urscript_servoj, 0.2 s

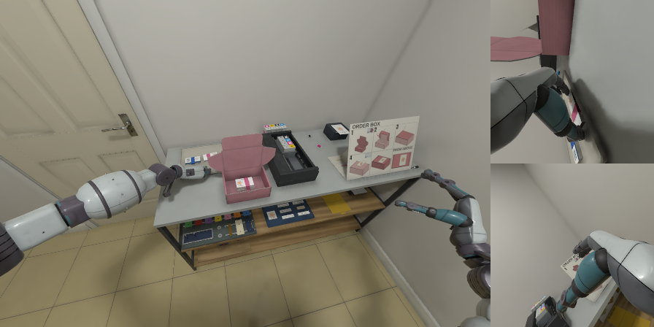R joints -15 18 45 122 100 -26 7, 460 -549 273, 84 53 -12, 53 -76 37, 119, tips 21 -14 152, 30 130 154, 6 130 154. L joints 58 54 -69 91 71 -15 -72, 777 259 19, 76 8 -64, -10 99 1, 63, tips 21 -1 154, 20 -115 155, 8 -54 93. Torso joints 539. Base. Head 0 45. Camera 147 0 700, 71 0 -70, 0 -100 0
servoj([-0.2620, 0.3117, 0.7867, 2.1289, 1.7452, -0.4486, 0.1291]) # right
rq_move(0) # right
set_thumb([0.021, -0.014, 0.152]) # right
set_index([0.030, 0.130, 0.154]) # right
set_middle([0.006, 0.130, 0.154]) # right
servoj([1.0064, 0.9409, -1.2060, 1.5905, 1.2360, -0.2555, -1.2545]) # left
rq_move(119) # left
set_thumb([0.021, -0.001, 0.154]) # left
set_index([0.020, -0.115, 0.155]) # left
set_middle([0.008, -0.054, 0.093]) # left
set_torso([0.539])
set_base([0.000, 0.000, 0.0000])
set_head([-0.0021, 0.7806])

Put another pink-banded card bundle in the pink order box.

servoj([-0.2615, 0.3128, 0.7861, 2.1293, 1.7438, -0.4473, 0.1310]) # right
servoj([1.0080, 0.9388, -1.2080, 1.5872, 1.2360, -0.2597, -1.2557]) # left
rq_move(143) # left
set_thumb([0.022, -0.010, 0.154]) # left
set_index([0.021, -0.106, 0.156]) # left
set_middle([0.008, -0.053, 0.089]) # left
